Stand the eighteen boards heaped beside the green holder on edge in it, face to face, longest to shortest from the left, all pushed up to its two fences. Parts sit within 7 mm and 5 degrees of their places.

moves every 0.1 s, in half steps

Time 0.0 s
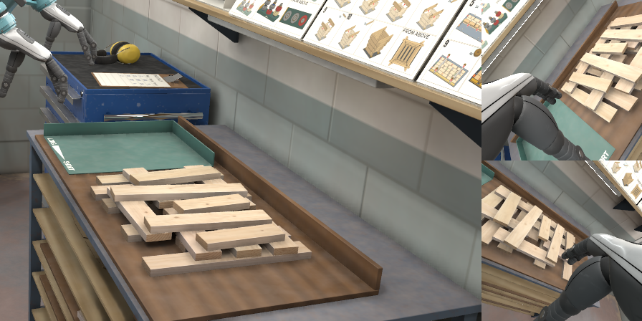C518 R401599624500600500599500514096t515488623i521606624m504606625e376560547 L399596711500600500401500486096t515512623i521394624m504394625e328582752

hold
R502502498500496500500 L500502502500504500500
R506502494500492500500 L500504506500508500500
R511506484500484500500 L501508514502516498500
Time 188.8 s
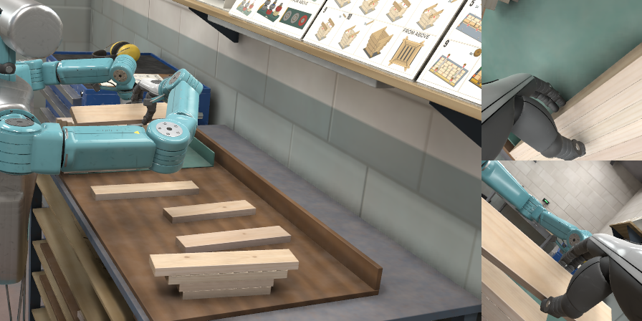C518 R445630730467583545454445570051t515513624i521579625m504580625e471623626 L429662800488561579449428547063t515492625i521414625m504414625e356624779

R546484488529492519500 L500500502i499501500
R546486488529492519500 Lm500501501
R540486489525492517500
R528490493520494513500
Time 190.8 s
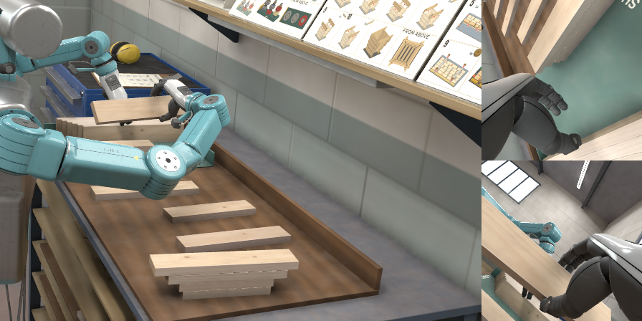C518 R457625728450562561461421548051t516513624i521579625m504580625e468636626 L422648779510585552436465569042t515481624i521424625m504423625e337619778

L486466449467502479500t500491499i500505499m500502499
L492464448469502479500t500499500i500502500m500501500
L500462446469504477500t500494499i500506499m500504499
L508460442469504477500t500504501i500498501m500501501
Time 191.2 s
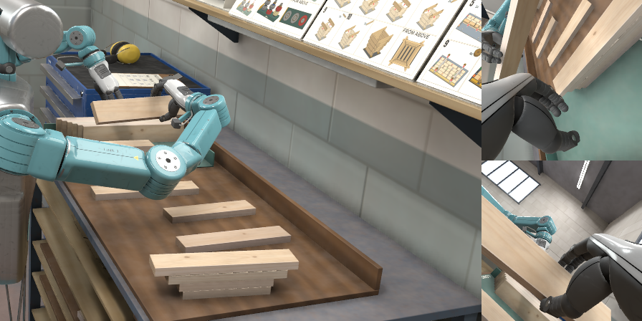C518 R457625728450562561461421548051t516513624i521579625m504580625e468636626 L420640767525592531434493575035t515477624i521428625m504425625e328617776

L518458441469502477500
L526454437467502477500
L532452435467504477500i500499500
L536450433469504477500
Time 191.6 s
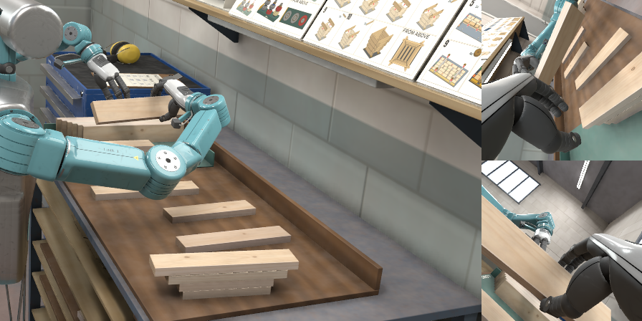C518 R457625728451562561461421548051t516513624i521579625m504580625e468636626 L426630753541591509437521575039t515480625i521426626m504425626e327616776

L540450433469502477500
L543452432469502477500
L540452433471504479500
L536454435471504479500
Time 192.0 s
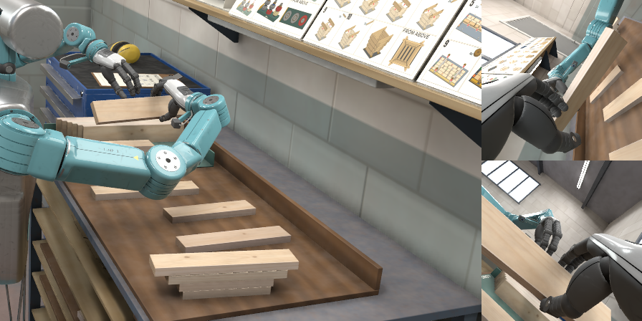C518 R457625728451562561461421548051t516513624i521579625m504580625e468636626 L435620738555583489444547568039t515480625i521426626m504425626e333618778

L530462445475502481500
L519476463483502485500e514500503
L511486478490502492500
hold
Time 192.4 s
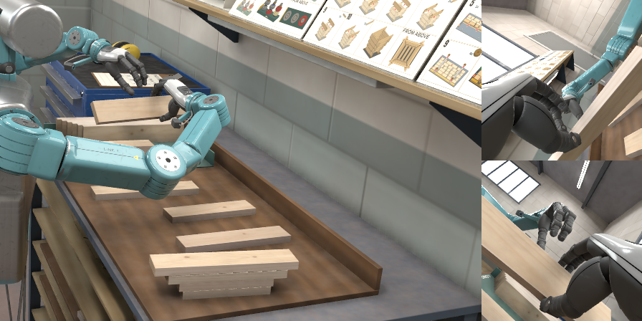C518 R457625728451562561461421548051t516513624i521579625m504580625e468636626 L440613728563574477450561562039t515480625i521426626m504425626e337618778

hold
hold
hold
L504508496t500494500i500506500m500506500
L510520490
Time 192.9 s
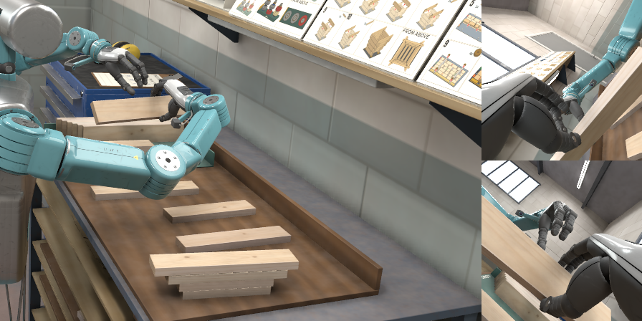C518 R457625728451562561461421548051t516513624i521579625m504580625e468636626 L440614728563574477450561561037t515479625i521427626m504427626e337618778

L517534481t500494500i500506500m500506500
Rt503540488 L521544475500502500500t500494500i500506500m500506500
L517538477t500495500i500506500m500506500
L511526484t500495500i500506500m500506500
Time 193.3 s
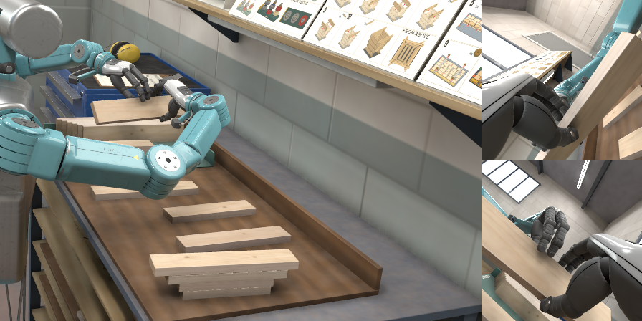C518 R457625728451562561461421548051t516513624i521579625m504580625e468636626 L444622724563574476451561562021t516471625i521435626m504435626e341621779

L504512492t499495500i500506500m500506500
Lt499494500i500506500m500506500
Lt500500499i500507499m500506499
Lt500495499i500504499m500502499
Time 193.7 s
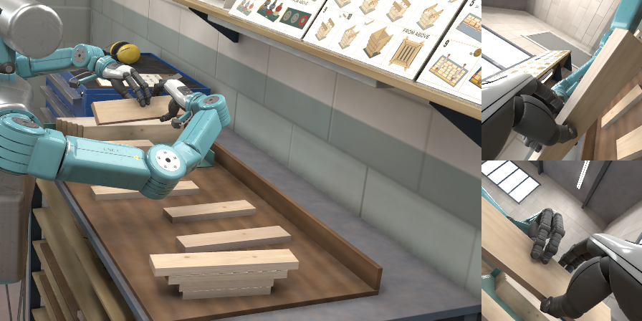C518 R457625728451562561461421548051t515513624i521579625m504580625e468636626 L445623723563574476451561562014t515470625i521441626m504441626e342621779

Lt501487496i500506497m500503498
Lt502480494i499508497m500504498
Lt502479493i499511496m500505497
Lm500506497
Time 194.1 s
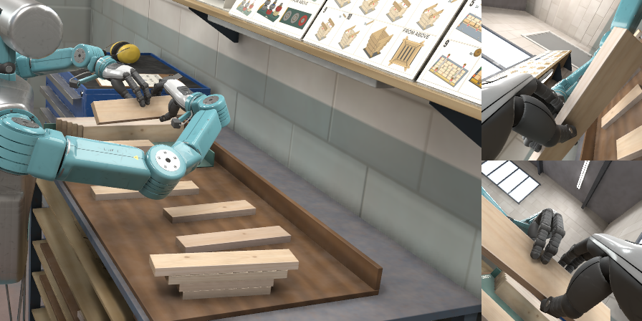C518 R457625728450562561461421548051t515513624i521579625m504580625e468636626 L445623723563574476451561562012t515467625i521441626m504440625e342621779

Lt502481494
Rt501521497i499487498m500492498
Rt500499500i500499500m500499500
R500498498i500501500m500501500
R502498498t500499500i500502500m500502500
R508492492t500499500i500502500m500503500 L500498500
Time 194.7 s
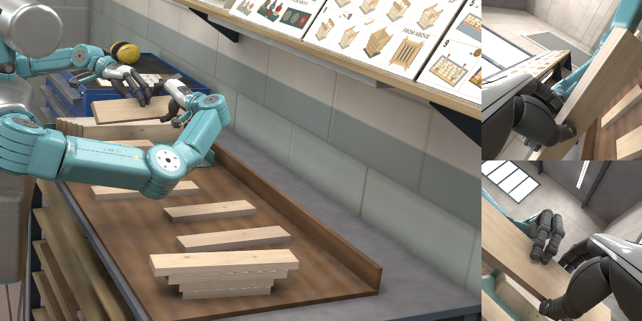C518 R457625727450562561461421548056t515510624i521581625m504581625e468636626 L445623723563574476451561562012t515467625i521441626m504440625e342621779

R517482483t500499500i500503500m500503500
R525474477t500493499i500508500m500508500 L500500502
R527470475t500494500 L500502504
R517480481498500498500t500496500i500504500m500504500 L497508520506502504500
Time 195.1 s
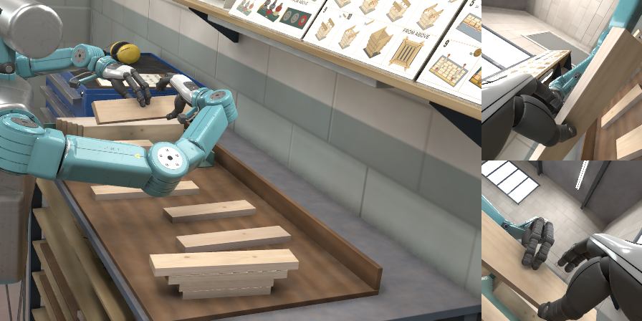C518 R462620723451562561461421548068t515505624i521588626m504588625e470633624 L445623723563574476451561562012t515467625i521441626m504440625e341621779

R496496494494502496500 L492520544512506506500
R474514507486504491500t500501500m500499500e509486486 L486532568518508511500
R453524514476506487500 L483540585522508513500
R441530516471508483500 L482544595525510515500
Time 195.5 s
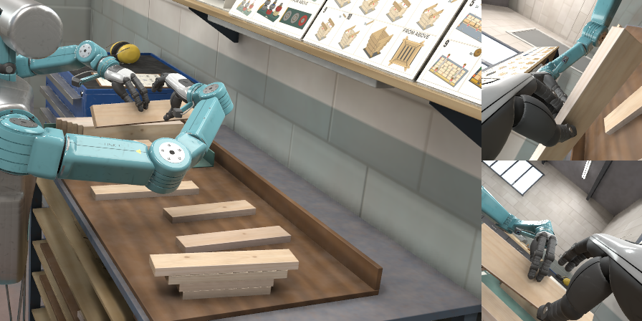C518 R457622723456570556458429557069t515504624i521589626m504589625e472630621 L442630736556581482450550571012t515467625i521441626m504440625e338622779

R435534520471510481500 L480546597525510517500
R435536520469510479500 L480546597525510517500e502496500
R433536520469510479500 L482548597525510517500
R433536520469510481500t500501500 L482548597527510517500
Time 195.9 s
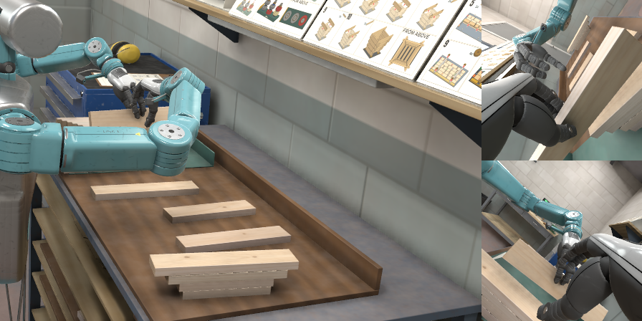C518 R444630727471587540454451574069t515504624i521589626m504588625e472619623 L438640758545589494452530582012t515467625i521441626m504440625e339622779

R433538522467510481500 L482550597527508517500
R435536522467510479500e472430545 L482548595527508517500
R433536522469510479500e462430553 L483548591525508515500e526504503
R437536520469510481500e452438558 L485546578522508513500e522500503
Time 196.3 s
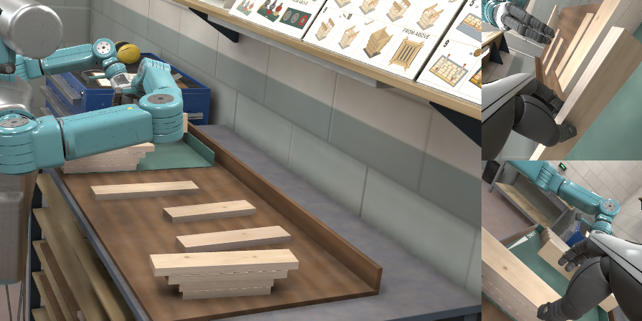C518 R431639731487597519455477586068t515505624i521589626m504588625e466605633 L434651778535593508456509589012t515467625i521441626m504440625e343623779

R439536520471510481500e444448562 L490544556518506511500
R447532516477508483500 L495534532
R464520511482506489500 L500516512
R480510505490502494500
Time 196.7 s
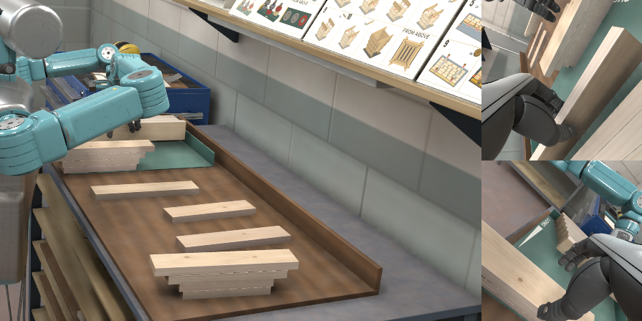C518 R420645734499600502459498591068t515505624i521589626m504588625e455597644 L432658787531594514458501591012t515467625i521441626m504440625e345624779

L500498498502500500500
R498500500500500500500
R500500500 Lt501482494i499513495
hold
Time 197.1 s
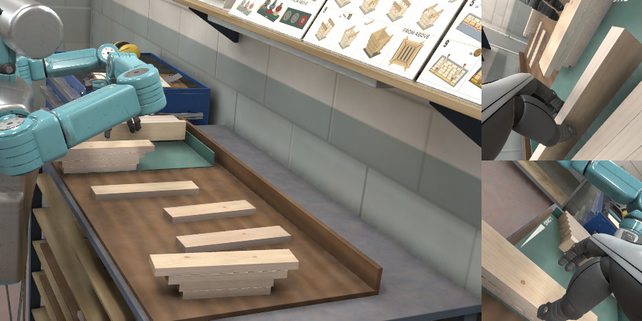C518 R419646734500600500459500591068t515505624i521589626m504588625e454597645 L432658786531594514458500591012t515467625i521441626m504440625e345624779

hold
L500500500
R508512504 L500504502
R524536511 L500510504
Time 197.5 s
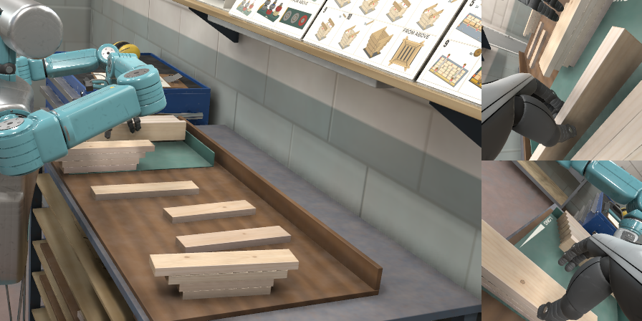C518 R420647734500600500459500591068t515505624i521589626m504588625e454598645 L432658787531594514458500591012t515467625i520441626m504440625e345624779

R532552513e510548506 L502516506500502500500
R524550509e510550504 L504522508
R512534504e506532502 L508522508500502500500
R506514502e502510500 L510514506
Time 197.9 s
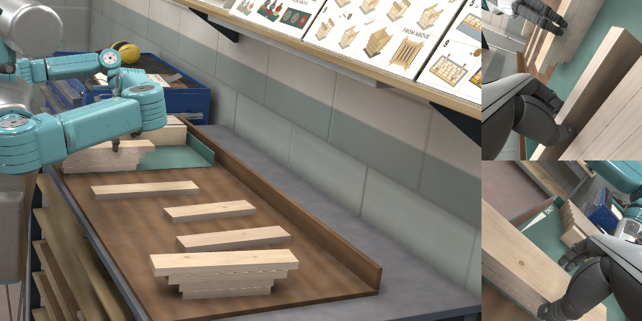C518 R425656736500600500458500591068t515505624i521589626m504588625e456607646 L433662788531594514459500591012t515467625i520441626m504440625e347625779

R502504500 L510506506
L510502504
hold
L504502502
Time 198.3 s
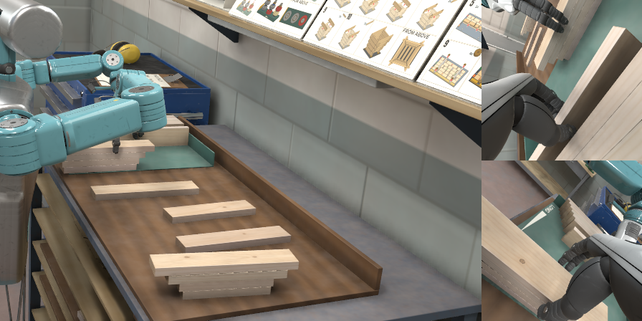C518 R425657736500600500459500591068t515505624i521589626m504588625e456607646 L434663789531594514459500591012t515467625i521441626m504441625e349626779

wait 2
Rt500506500i500496500m500495500 L502500502500500498500t500491497i500506498m500503499
R500502500 L502496502502500500500t499500500i500501500m500501500
Ri500496500m500495500 L504496500510496504500t500501500i500499500m500499500
Rt500505500i500495500m500495500 L504494496520492507500t500501500i500498500m500498500
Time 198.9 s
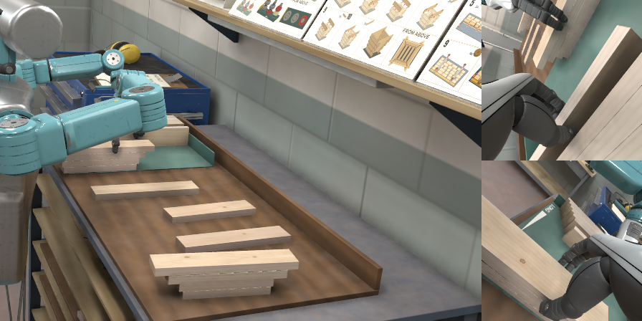C518 R425657736500600500459500591058t515511624i521585626m504583625e456607646 L435663789529594519458495591015t515470625i521440626m504440626e349626779

Rt500504500i500495500m500495500 L502494494528488511500t500501500i500498500m500497500
Rt500504500i500495500m501500500 L502492492531486515500t500502500i500497500m500497500
Rt500501500i500499500m500499500 L504494490533486515500t500508500i500492500m500492500
Rt501515498i500492499m500495499 L506494488533486515500t500512500i500487500m500488500
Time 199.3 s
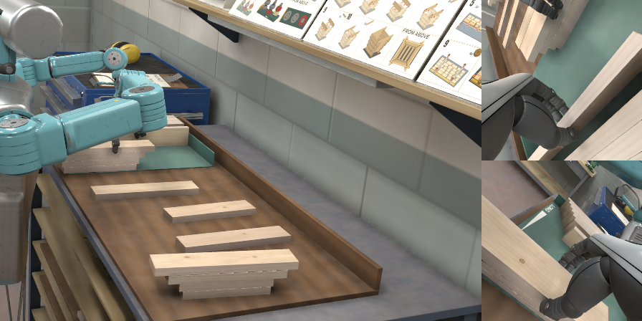C518 R425657736500600500459500591055t515511624i521582626m504582625e456607646 L435661788517589543451470582026t515475625i521434626m504433626e349624780

Rt502530494i499482497m500489498 L504492490531486515500t500515500i500484500m500484500
Rt503540490i499475495m500486497 L504492492531486515500t500515499i500483499m500483499
L502496492533486515500
Rt504540488i499473494m500484496 L502502494533486515500m500494500
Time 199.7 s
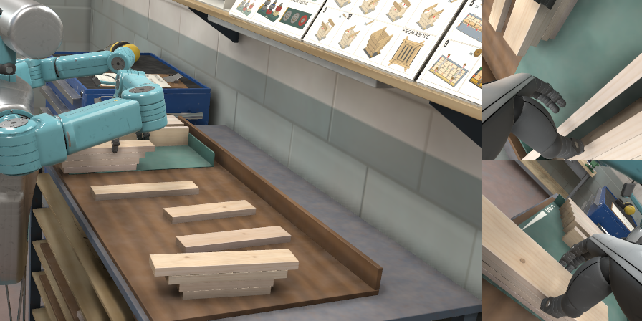C518 R425657736500600500459500591052t515514624i521581625m504581625e456607646 L435660787502577564448446566060t515490624i521415625m504415625e355623779

R500498502 L502508498531486515500i500498500
R502490500 L500514500529486515500
R508464494504498504500 L498512502526490511500
R519440485510496506500 L496508504518494507500
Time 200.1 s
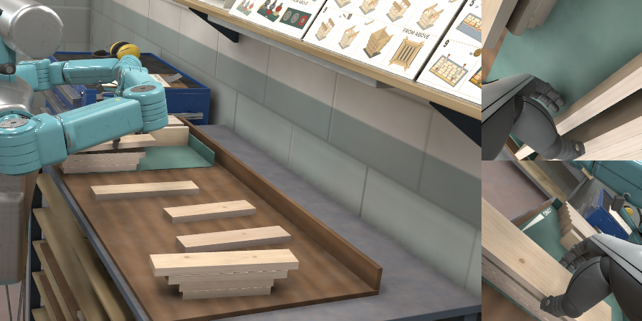C518 R426652735498600502458498591051t516514624i520581625m503581625e457606645 L434661788489562578448430549062t515492624i521414625m504414625e362624779

R537436473520494511500 L496508506508496504500
R551446462525492517500 L496508508
R560458456529492519500e557536418 L495504516e492492502
R562466454531490521500t502539488i500473494e549548422 L493502524
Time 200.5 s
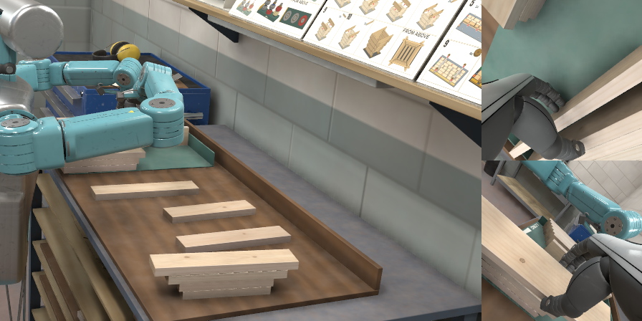C518 R436641728487597521454475585051t516514624i520581625m503581625e467609631 L434662791488560579449428547062t515492624i521414625m504414625e362624779

R562468454531490521500 L493500528
R564470454531490521500 L495502528
R564472456531490521500 L497500524
R562472456531490521500 L497500518
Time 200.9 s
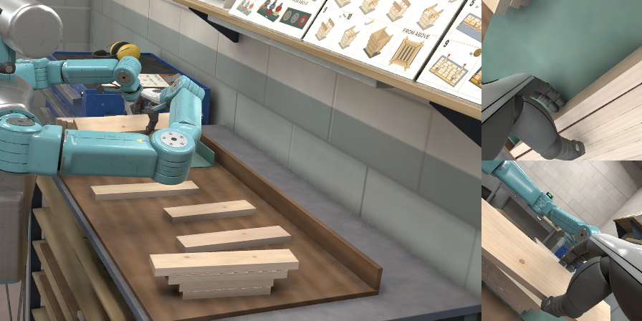C518 R449634719470586542454449573051t515514624i521580625m504581625e474623616 L432662796488560579449428547062t515492624i521414625m504414625e360623779

R562470456531490519500 L498500510
R564470456531490519500
R560474458529490521500
R555476462527492519500e497534486 Li500501500
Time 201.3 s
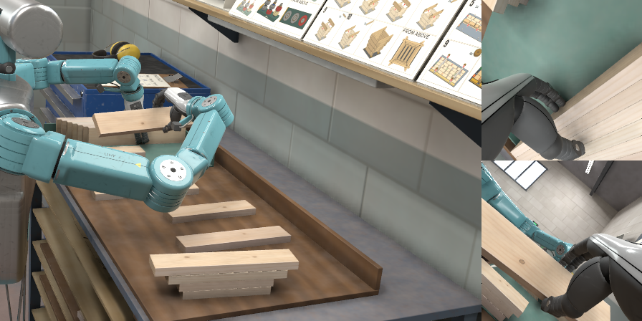C518 R462628710456569557459428555051t514514624i521580625m504581625e474636609 L432662797488561579449428547063t515492624i521414625m504414625e359623779

R541482471519494515500 Lm500502499
R525488483512496508500
R510494494506496504500
Lm500502500
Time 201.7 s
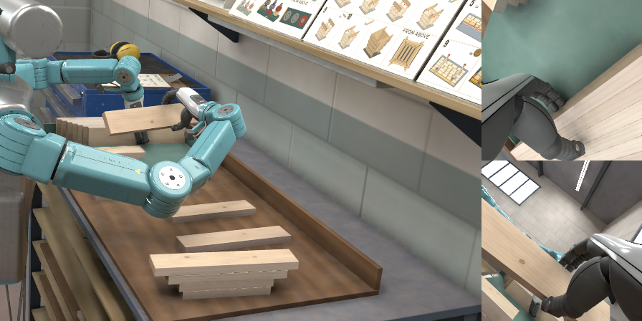C518 R467625707450561561461421548051t514514624i521580625m504581625e473639609 L432662797488561579449428547063t515492624i521414625m504414625e359623779

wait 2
Li501501501
Lm500503501
hold
R498498502 Li500502500
hold
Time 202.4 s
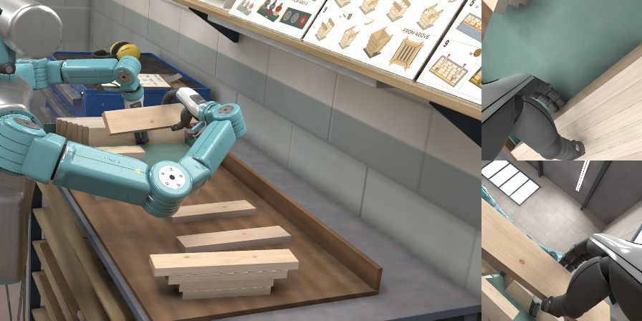C518 R466625707450562561461421548051t514514624i521580625m504581625e473639609 L432662797488561579449428547062t515492624i522415626m504414626e359623779

hold
R500500500
hold
L498498500t500496500i500499499m500502499
L499482482496500498500t500494500m500501499
L499464462492500494500i500498500
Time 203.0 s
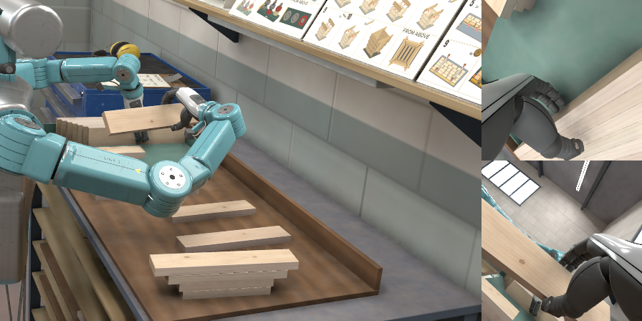C518 R466625708450562561461421548051t514514624i521580625m504581625e473639609 L432660794489562577448430549058t515488624i522414625m504416625e359623779

L498458450484500487500t500495500m500499500
L494462446477502483500t500496500
L490462446471504481500t500496500
L488462446469502479500t500497500
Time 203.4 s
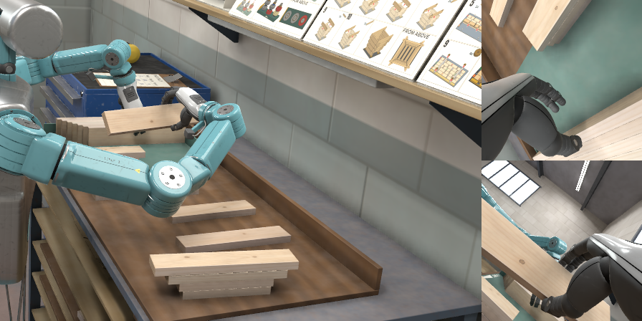C518 R466625707450562561461421548051t514514624i521580625m504581625e473639609 L431652782499576566441446561054t515483624i522413626m504415625e355621780

L488462444469502477500t500501500
L488464444469502477500t500497500i499503500m500502500
L490464442467502479500t500500501i500502500
L492464440467504479500t500498500i500507499m500507500
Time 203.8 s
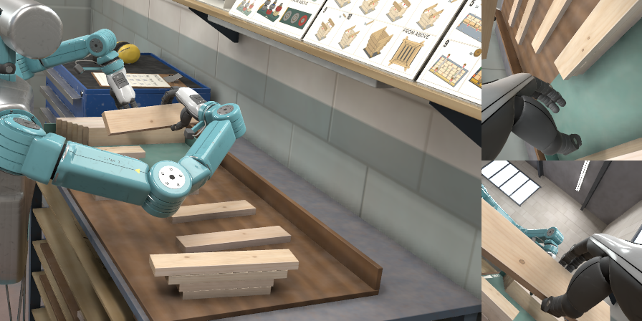C518 R466625707450562561461421548051t514514624i521580625m504581625e473639609 L429644769513588546435472571051t515482625i521415626m504417625e346619779

L498462438469504477500i500511500m500505500
L504462434469502477500i500506500m500505500
L511462428469502477500i500505500m500505500
L517460425469504477500t500499500i500501500m500501500
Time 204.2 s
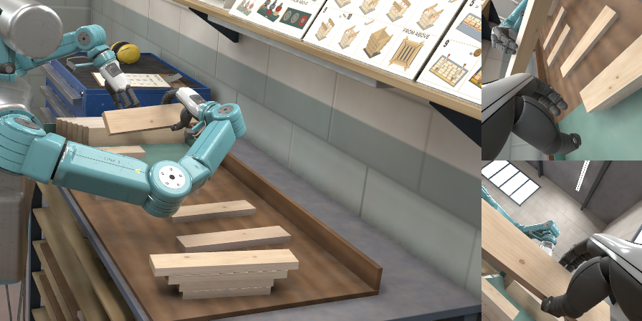C518 R466625707450562561461421548051t514514624i521580625m504581625e473639609 L431636754529592526434500575042t515481624i521424625m504424625e341618779

L525456421469504477500t500492499i500506499m500502500
L529456417469504479500t500499500i500501500e512496502
L533456413467504479500t500494499i500505499m500504499
L537454411469502477500t500504500i500499500m500501500
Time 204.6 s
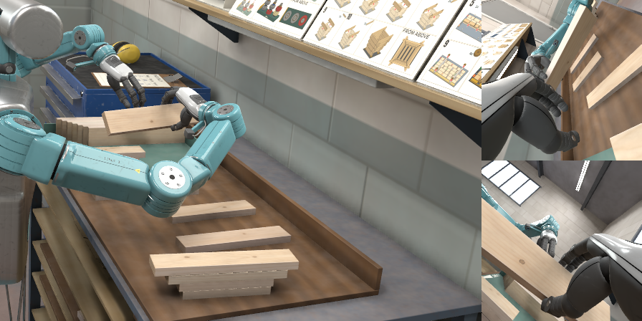C518 R466625707450562561461421548051t514514624i521580625m504581625e473639609 L438627735544590504438528574034t515476624i521428625m504426625e343618779

L539456409469502477500t500504501
L539456409469504477500i500498501
L535458413469504477500
L531462421473502479500
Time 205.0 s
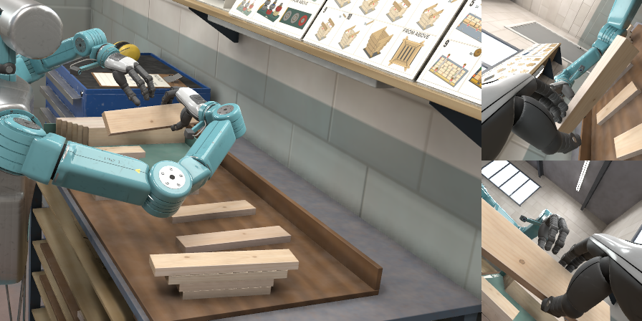C518 R466625707450562561461421548051t514514624i521580625m504581625e473639609 L447617715558580484446552566040t515481625i521426626m504425625e353620780

L522470441479502483500
L515480463486502489500
L507492482
L502498494498500498500
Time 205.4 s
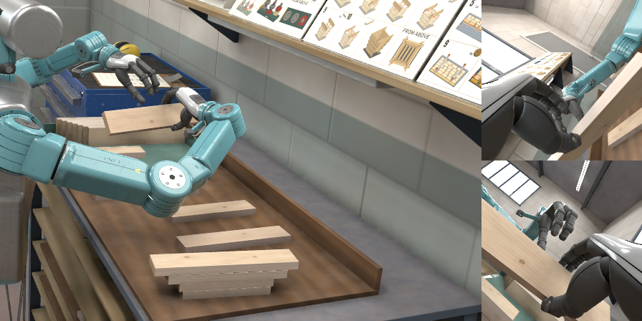C518 R466625707450562561461421548051t514514624i521580625m504581625e473639609 L450613708562575477450561561040t515481625i521426626m504425625e360621779

hold
hold
L504510496t500496500i500503500m500502501e500498500
L508520490t500493500i500506500m500504501
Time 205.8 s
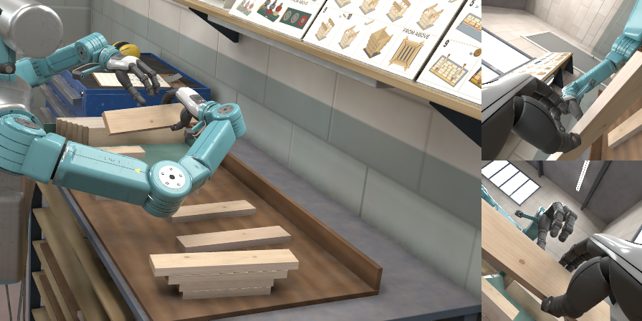C518 R466625707450562561461421548051t514514624i521580625m504581625e473639609 L450614707563574477450561561038t515479625i521427626m504426626e360621779

L515532481502502498500m500505500
L519542477504502498500t500494500i500506500m500506500
L517538481t500495500i500506500m500506500
L511526486502502498500t500495500i500506500m500506500
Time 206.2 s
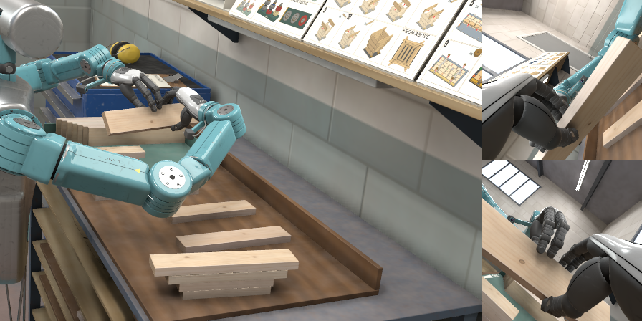C518 R466625707450562561461421548051t514514624i521580625m504581625e473639609 L454622703563574477451561563023t515472625i521435626m504433626e364624778

L504512492t500495500i500506500m500506500
L502504496500500500500t500495500i500506500m500506500
Rt505540488 Lt500499500i500506500m500506500
Li500502499m500506499
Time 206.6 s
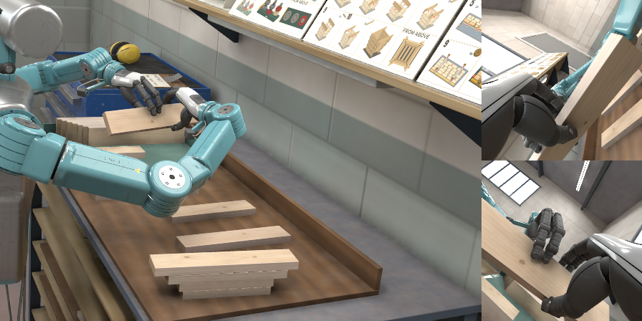C518 R466625707450562561461421548051t514514624i521580625m504581625e473639609 L454623702563574477452561563015t515470625i521441626m504440626e365625778

Lt500500499m500506499
Lt500493498i500504499m500501499
Lt501486496i499508498m500502498
Lt502480494i499512496m500504497
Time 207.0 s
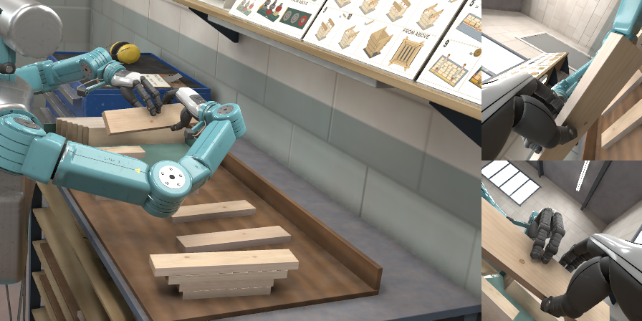C518 R466625707450562561461421548051t515514624i521580625m504581625e473639609 L454623702563574477452561563012t515469624i521442626m504441625e365625778

Lt502480494i499513496m500506498
Rt502521497i500487499m500492499 Li499513495
Rt501500500i500499500m500499500
R500498498t500499500i500501500m500501500
R502498498t500499500i500502500m500502500
R511492484t500499500i500502500m500503500
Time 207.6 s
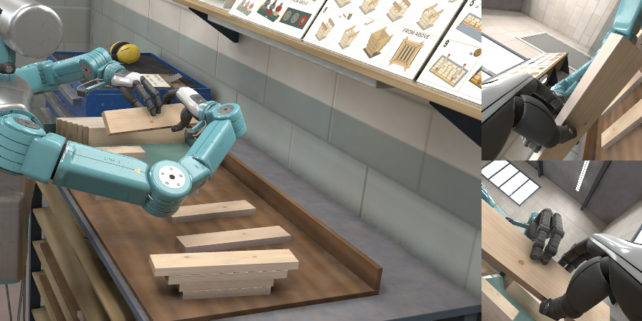C518 R467625707450562561461421548057t515511625i521582625m504583625e473639609 L454623702563574477452561563012t515469625i520442625m504442626e365625778

R527478463498502498500t500499500i500503500m500503500
R540476435492504496500t500492499i500508500m500508500 L500500502
R543486412488506494500t500493500i500507500e513476428
R540502399484506491500t500495500i500503500m500503500e509480414 L495504514504500502500
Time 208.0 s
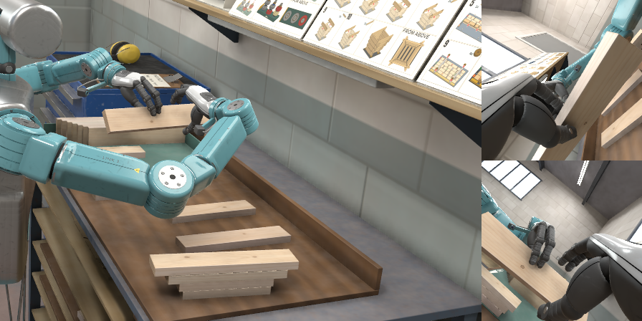C518 R475621692455567559460426554070t515504624i521589626m504590625e475635599 L454623703563574478452560563012t515469625i520442625m504442626e365625778

R534514397482508491500t500499500e503484410 L491512534508502504500
R530520397480508491500t500501500 L488522558512504506500
R528520397480508489500 L483528579516506511500
R528522397480508489500m501499500 L479532591518508513500
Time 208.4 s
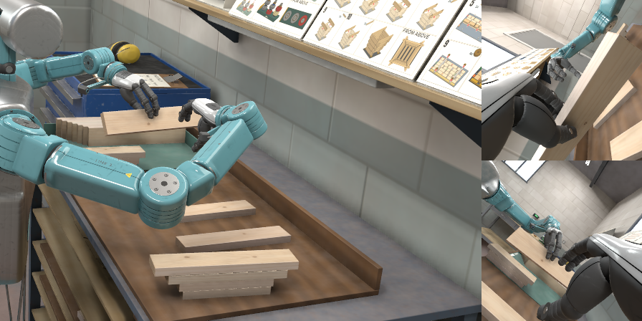C518 R482626669464578552459437566069t515505624i521589626m504589625e475633580 L451629717558580483450551570012t515469625i520442625m504442626e356624779

R530522399478508491500 L478534595518508513500
R530522399478506491500e481478431 L478536595520508513500
R528522399480506489500 L478538595520508513500
R528522397480508489500 L478536595520508513500
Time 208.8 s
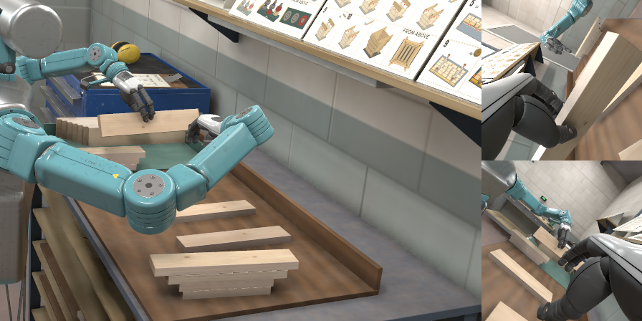C518 R488631647473587542459450577069t515505624i521589626m504588625e470629565 L446637737550586491451537579012t515469625i520442625m504442626e347624779

R530522397480508489500 L478538595519508515500
R530522399480508489500 L478536595519506515500
R530524399480508491500 L478536595522506513500
R530522399478508491500e474480457 L478538595522508513500e500494500
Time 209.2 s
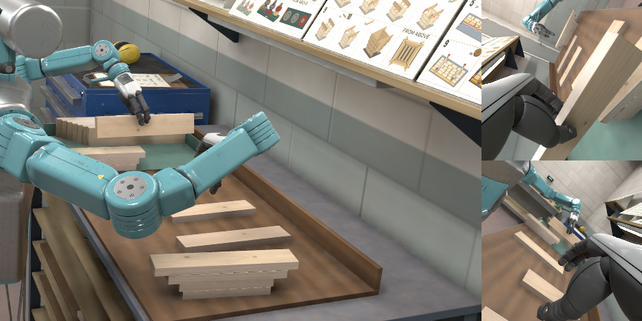C518 R495636625481593530461465585069t515505624i521589626m504588625e465627554 L441645758541591501453521586012t515469625i520442625m504442626e344624779

R530522399478508489500 L478538595520508513500
R530522399480508489500 L479536593520506513500
R530524399480508489500 L481538589520506513500
R530524399480508489500 L485538574518504513500
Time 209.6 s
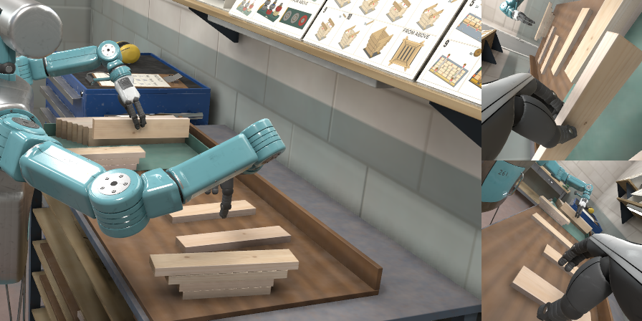C518 R501641603490598517465480591069t515505624i521589626m504588625e459623546 L436653778534594511457505590012t515469625i520442625m504442626e346624779

R530524399480508489500 L490538552512504508500
R528522401480508491500 L493530528508502504500
R528522403480508491500 L498516510
R523518419482508491500 L500502502
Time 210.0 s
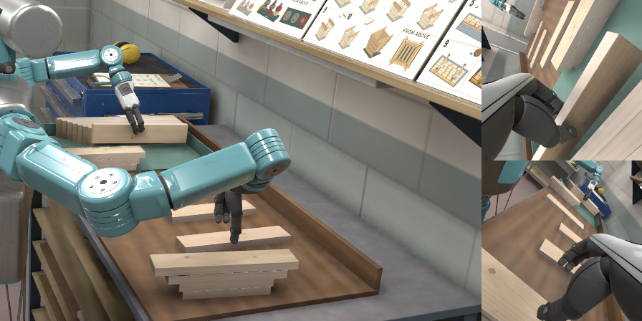C518 R507646581498600505470495595069t515505624i521589626m504588625e456622542 L435658783531594514458500591012t515469625i520442625m504442626e347625779

R516512445488506494500
R509506470492502496500
hold
hold
